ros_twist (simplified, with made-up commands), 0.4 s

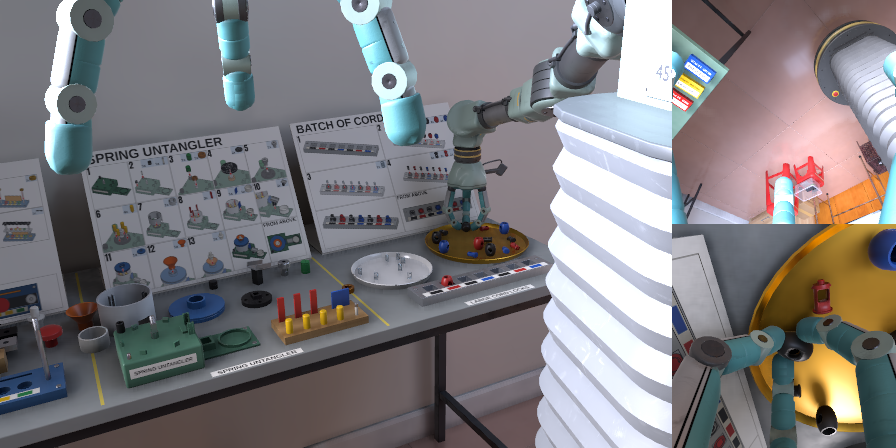R 56 -782 22, 0 -1 -100, 33 94 -1, 15, tips 0 -8 146, 17 9 147, -17 9 147. L 538 260 497, 0 0 -100, 0 -100 0, 142, tips 0 82 147, 71 -41 147, -71 -41 147. Base. Camera 536 581 553, -12 -93 -34, -99 15 -5

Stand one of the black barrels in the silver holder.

right_twist: {linear: {x: 0.003, y: 0.013, z: 0.095}, angular: {x: -0.04, y: -0.03, z: 0.02}}
right_gripper: {position: 0.000}
right_thumb: {thumb_x: 0.000, thumb_y: 0.000, thumb_z: 0.000}
right_index: {index_x: 0.000, index_y: 0.000, index_z: 0.000}
right_middle: {middle_x: 0.000, middle_y: 0.000, middle_z: 0.000}
left_twist: {linear: {x: 0.001, y: -0.001, z: 0.000}, angular: {x: 0.00, y: 0.00, z: 0.00}}
left_gripper: {position: 0.142}
left_thumb: {thumb_x: 0.000, thumb_y: 0.000, thumb_z: 0.000}
left_index: {index_x: 0.000, index_y: 0.000, index_z: 0.000}
left_middle: {middle_x: 0.000, middle_y: 0.000, middle_z: 0.000}
cmd_vel: {linear: {x: 0.000, y: 0.000}, angular: {z: 0.000}}
